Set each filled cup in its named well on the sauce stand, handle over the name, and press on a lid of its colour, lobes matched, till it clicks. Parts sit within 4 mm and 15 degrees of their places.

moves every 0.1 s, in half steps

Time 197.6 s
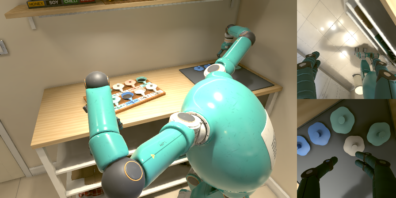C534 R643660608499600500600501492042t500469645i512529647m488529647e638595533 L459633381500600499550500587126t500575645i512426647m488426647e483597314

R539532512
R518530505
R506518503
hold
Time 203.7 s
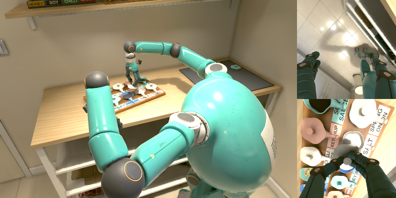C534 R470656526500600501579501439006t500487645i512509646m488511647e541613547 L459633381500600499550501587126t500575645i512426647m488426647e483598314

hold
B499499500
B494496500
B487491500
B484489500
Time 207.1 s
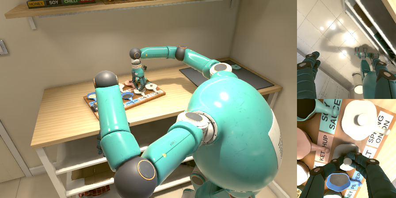C534 R479668529504600498580496440005t500488644i512509646m488511646e549619550 L465633381500600499550501587126t500575645i512426647m488426647e489598315

R501520499
hold
Rt500509497i500493497m500491497
R501516499t500503499i500498499m500497499
R501512499t500499500i500501500m500501500
R500508500t500498500i500502500m500502500
R500502500t500496500i500503500m500503500
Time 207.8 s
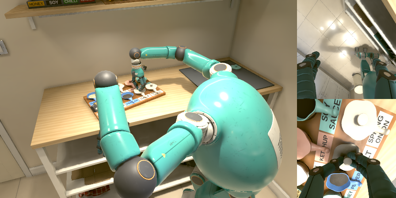C534 R479668529504600498580496440008t500486644i512510646m488513646e549619550 L465633381500600499550501587126t500575645i512426647m488426647e489598315

R501498499t500495500i500504500m500504500
R501492499t500491501i500511500m500508500
R500492500t500490502i500511501
Rt500495502i500507501
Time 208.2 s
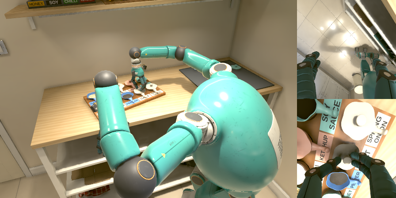C534 R479667529505600498580495440026t500477645i512520646m488520646e549618550 L465633381500600499550501587126t500575645i512426647m488426647e489598315

Rt500500501m500502500
hold
R500496500t500496500i500505500m500505500
R500480500t500492500i500508500m500508500
R506464503500498500500i500508500
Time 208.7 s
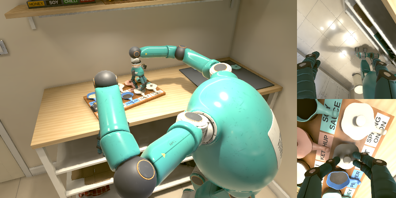C534 R479665529505600498580495440033t500474646i512524647m488524646e549617549 L465633381500600499550501587126t500575645i512426647m488426647e489598315

R525458517500496500500
R550464535500496500500
R578478552500494500500
R596494566500492500500
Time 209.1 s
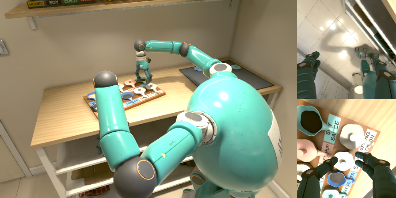C534 R489658536504600499582496443042t500470645i512529647m488529646e559614554 L465633381500600499550500587126t500575645i512426647m488426647e489598315

R605500571499490501500
R606502573499490501500
R605502571500488500500
R605500571500488500500
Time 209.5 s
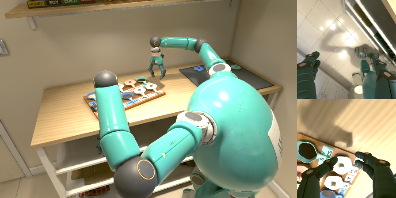C534 R512658552503600498586496450042t500470645i512529647m488529646e584611560 L465633381500600500550500587126t500575645i512426647m488426647e489598315

R605500571501488501500
R606500573501488501500
R606500573500486500500
R605500571499486501500
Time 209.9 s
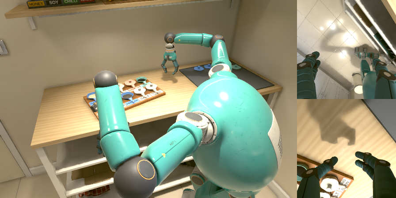C534 R535658568503600499591497458042t500470645i512529647m488529646e608605557 L465633381500600500550500587126t500575645i512426647m488426647e489598315

R605498574501486501500
R603498573501486501500
R606500573501486501500
R607500574501486501500e553478466
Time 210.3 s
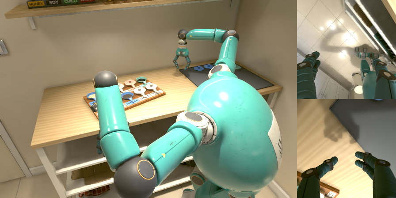C534 R558658584502600499595498468042t500470645i512529647m488529646e624597549 L465633381500600500550500587126t500575645i512426647m488426647e489598315

R605500574501486501500
R603500573501488501500
R606500573501488501500
R605498574501486501500
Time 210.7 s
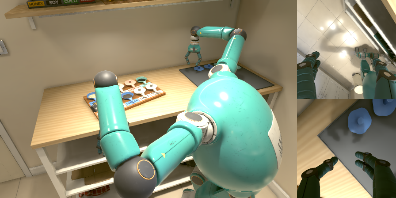C534 R581658600501600499597499477042t500470645i512529647m488529646e631594544 L465633381500600500550500587126t500575645i512426647m488426647e489598315

R605500574503488500500
R603502573503488500500
R602502571501488501500
R598504567503490500500
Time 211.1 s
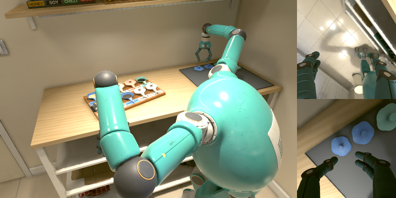C534 R604658616500600499599500486042t500470645i512529647m488529646e630595545 L465633381500600500550500587126t500575645i512426647m488426647e489598315

R581514555501492499500
R560526542501494499500
R533532526
R515530513
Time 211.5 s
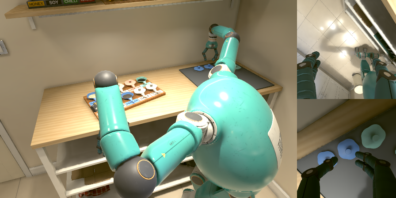C534 R618663625500600499599500490042t500470645i512529647m488529646e624600550 L465633381500600499550501587126t500575645i512426647m488426647e489598315

R504518504
hold
hold
hold
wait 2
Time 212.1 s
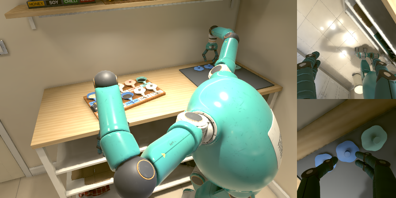C534 R618665625500600500599500490042t500470645i512529647m488529646e624601551 L465633381500600499550501587126t500575645i512426647m488426647e489598315

hold
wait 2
R500510500500498500500t500505500i500495500m500495500
R503522500
R503530500t500505500i500495500
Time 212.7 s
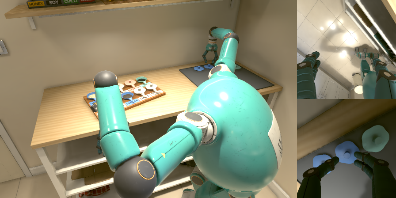C534 R619668625500600500600500491034t500474645i512526647m488525646e624601551 L465633381500600499550501587126t500575645i512426647m488426647e489598315

R503532500t500505500i500494500m500495500
R500530500t500505500i500495500m500496500
R500524500t500505500i500494500m500496500
R500512500503500500500t500505500i500494500m500496500
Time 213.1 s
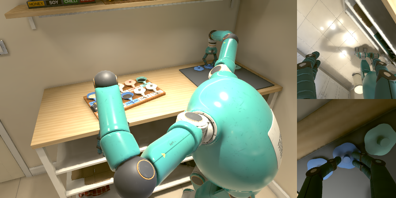C534 R619674625500600500600500491024t500479645i512520647m488521646e623602551 L465633381500600499550501587126t500575645i512426647m488426647e489598315

Rt500505500i500494500m500496500
R500498500500500500500t500505500i500494500m500496500
R500500500t500505500i500494500m500496500
Rt500505500i500494500m500496500
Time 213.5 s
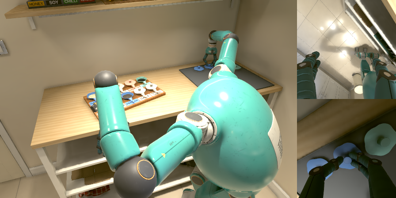C534 R619674625500600500600500491014t500484646i512514647m488517646e624602551 L465633381500600499550501587126t500575645i512426647m488426647e489598315

Rt500500499i500494500m500495500
Rt500503499i500497499m500498500
Rt500509496i500493497m500495498
Rt500516493i500491495m500492496
Rt500516493i500490495m500490496
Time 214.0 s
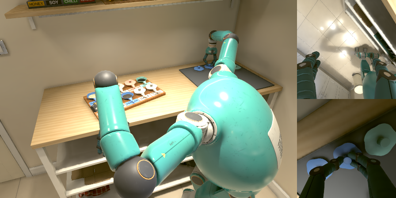C534 R619674625500600500600500491010t500486645i512511647m488515646e624602551 L465633381500600499550501587126t500575645i512426647m488426647e489598315

R500498500i500490495m500489496
R500482500t500513495
R499460499
R490438493i500491497m500489496
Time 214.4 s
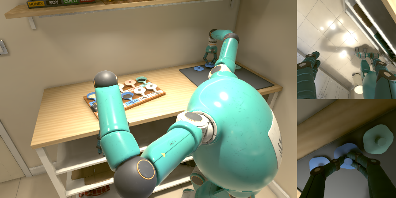C534 R619670625500600500600500491007t500488644i512510646m488515646e624601550 L465633381500600499550501587126t500575645i512426647m488426647e489598315

R479426484500498500500
R450440462e532476475
R419464439499498499500
R401484429499496501500
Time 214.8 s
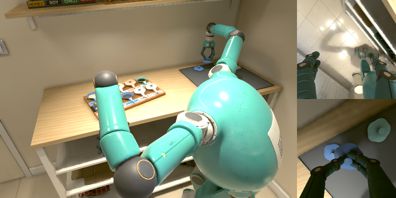C534 R608657618500600501600500492007t500488644i512510646m488515646e630596545 L465633381500600499550501587126t500575645i512426647m488426647e489598315

R397496424499496501500
R394500422497496500500
R395502423499496499500
R394502424499494501500e493504507
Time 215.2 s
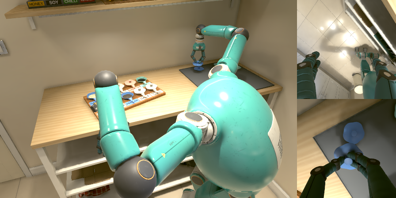C534 R588657603501600501600499495007t500488644i512510646m488515646e633592542 L465633381500600499550501587126t500575645i512426647m488426647e489598315

R394502424499494501500e487512515
R394502424497494500500e477514522
R397502424497496500500e466516528
R397502424500496500500e458522532
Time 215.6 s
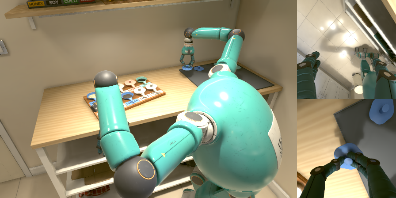C534 R563657585500600501600500499007t500488644i512510646m488515646e628595546 L465633381500600499550501587126t500575645i512426647m488426647e489598315

R397500424500494500500
R395500426499494501500
R395502426497494500500
R397502424499494499500
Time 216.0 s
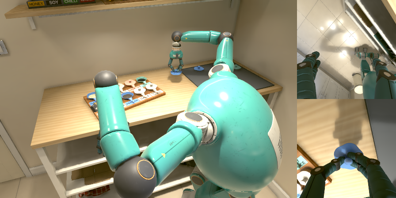C534 R540657568500600501600500504007t500488644i512510646m488515646e614602555 L465633381500600499550501587126t500575645i512426647m488426647e489598315

R398502426500494500500
R397500427500494500500e396528522
R395500426500494500500
R395500426500494500500
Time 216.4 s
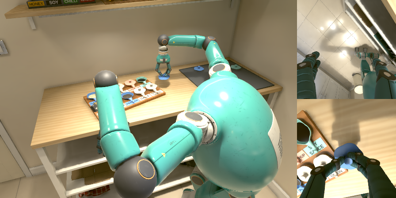C534 R517657552500600502600500508007t500488644i512510646m488515646e591609560 L465632381500600499550501587126t500575645i512426647m488426647e489597315

R397502424500496500500
R395500426500496500500
R395502426500494500500t500512495m500488495
R395502426
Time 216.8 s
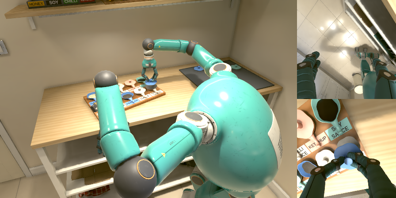C534 R497657537501600501599499511007t500488644i512510646m488515646e564614556 L465633381500600499550501587126t500575645i512426647m488426647e489597315

R395500426500496503500e392500451
R400500427500496503500
R405500430501496501500
R418502440500496500500
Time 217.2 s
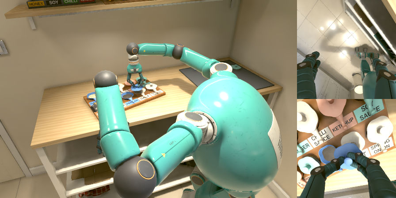C534 R472657519500600502599499515007t500488645i512510646m488515646e541614544 L465633381500600499550501587126t500575645i512426647m488426647e489598315

R433504453
R455510471500498503500
R475514483
R490510493
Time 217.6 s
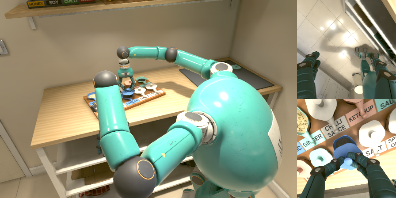C534 R461659512500600502599500516007t500488645i512510646m488515646e531615535 L465633381500600499550501587126t500575645i512426647m488426647e489598315

hold
R500500500
hold
hold
R496504510
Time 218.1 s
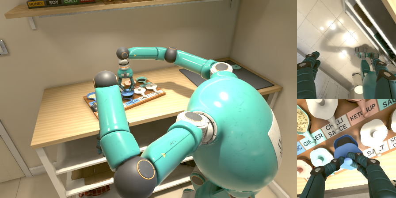C534 R461660512500600502599500516007t500488645i512510646m488515646e531615535 L465633381500600499550501587126t500575645i512426647m488426647e489598315

R491508517499498501500
R490514521500496503500
R491518520499496504500
R496522513
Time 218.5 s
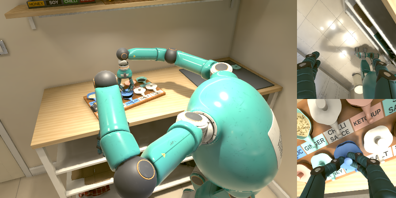C534 R459663516498600500598502519007t500488645i512510646m488515646e532616536 L465633381500600499550501587126t500575645i512426647m488426647e489598315

R497522506
R499516501
R500514500
R500512500
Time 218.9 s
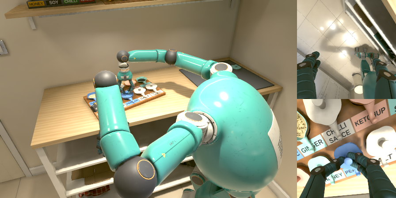C534 R459667516498600500598502519007t500488645i512510646m488515646e532618536 L465633381500600499550501587126t500575645i512426647m488426647e489598315

R500512500
R500510500
R500512500
R500516500
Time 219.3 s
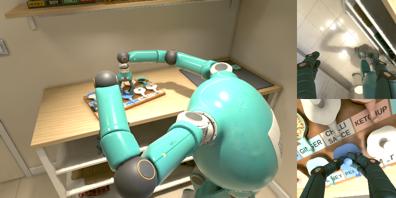C534 R459668516497600500598503519005t500489644i512508645m488513645e532619537 L465633381500600499550501587126t500575645i512426647m488426647e489598315

R500518500
R499518501t500512495i500494498
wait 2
R500524500
R500526500
R499526501i500492497m500491498
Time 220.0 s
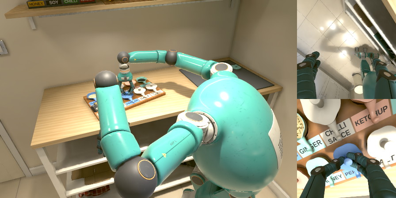C534 R459668516497600501598503519005t500489644i512508645m488514644e532619537 L465633381500600499550501587126t500575645i512426647m488426647e489598315

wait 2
R499518501t500506498i500496499m500495499
R499512501t500499500i500500501m500499500
R500506500t500498500i500502500m500501500
R500500500t500497500i500503500m500502500
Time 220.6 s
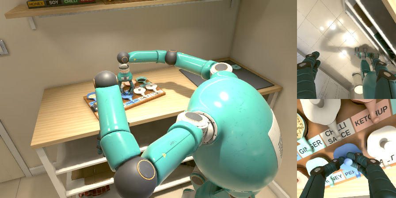C534 R459668516497600500598502519007t500487644i512509645m488515645e532619537 L465633381500600499550501587126t500575645i512426647m488426647e489598315

R497494500t500497500i500504500m500504500
R497490500t500494501i500509501m500507501
R500490500t500493501i500511501m500508501
Ri500512501m500508501
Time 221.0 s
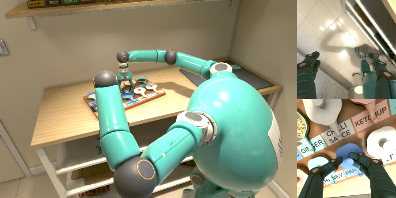C534 R459667516498600500598502519019t500482645i512516646m488521646e532619536 L465633381500600499550501587126t500575645i512426647m488426647e489598315

Ri500510501m500506501
Ri500508501m500504501
Rt500499500i500504501m500499500
Rm500496500
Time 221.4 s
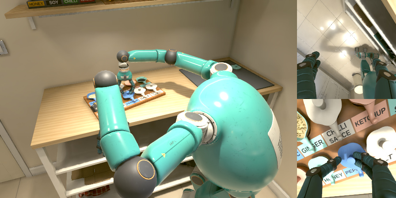C534 R459666516497600500598502519029t500479645i512524646m488527647e532618536 L465633381500600499550501587126t500575645i512426647m488426647e489598315

R501504499i500501501m500495500
Rm500495500
Ri500500501
hold
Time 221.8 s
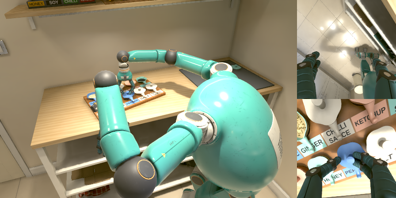C534 R459667516498600500598502519027t500478645i512523647m488521647e532618536 L465633381500600499550501587126t500575645i512426647m488426647e489598315

Ri500499501
hold
R501500501t500496500i500503500m500504500
R501484501t500491500i500509500m500509500
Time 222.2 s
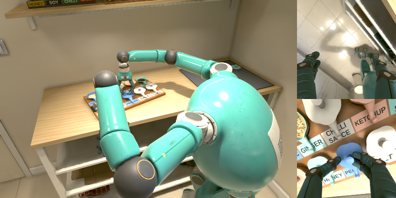C534 R459667516498600500598502519027t500478645i512523647m488521647e532618536 L465633381500600499550501587126t500575645i512426647m488426647e489598315

R504466504i500510499m500508500
R527460516i500505499
R556468535501502499500
R581482553501506499500i500499500
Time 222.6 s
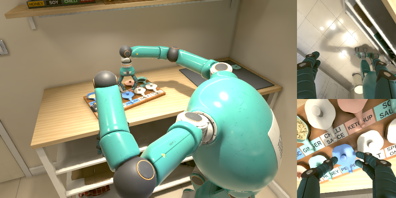C534 R463660518498600501598502518042t500470645i512531647m488529647e537615541 L465633381500600500550500587126t500575645i512426647m488426647e489598315

R599494563501508499500
R610500569501508499500
R612500570501508499500
R610500569501510499500
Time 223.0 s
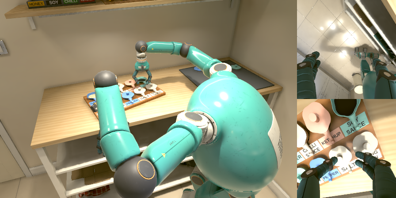C534 R488658535498600503599502512043t500470645i512530647m488529647e560615555 L465633381500600500550500587126t500575645i512426647m488426647e489598314

R609500567503510497500
R609500567503510497500
R609500570501510499500
R610500571501510499500
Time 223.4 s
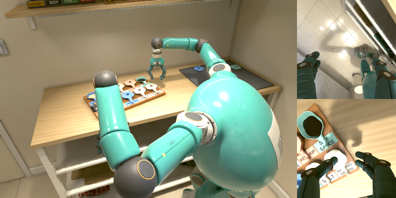C534 R512658550498600505600501504043t500470645i512530647m488529647e586611560 L465633381500600500550500587126t500575645i512426647m488426647e489598314

R609498570503512497500
R609498567503512497500
R608498569504512499500
R609500570504512499500
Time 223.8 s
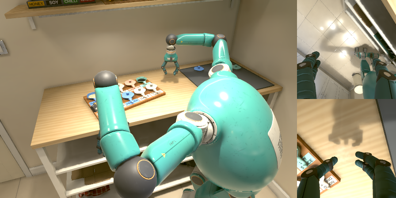C534 R536658565500600507600500495043t500469645i512530647m488529647e611604556 L465633381500600500550500587126t500575645i512426647m488426647e489598314

R609500570503512500500
R610498571503512500500e579462452
R609498570504512499500
R609500570504512499500
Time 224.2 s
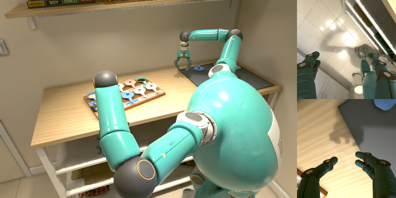C534 R560658581501600509599500487043t500469645i512530647m488529647e629595546 L465633381500600499550500587126t500575645i512426647m488426647e489598315

R608500569504512499500
R609498570503512500500
R609498570503512500500
R609500570504512499500e522496482
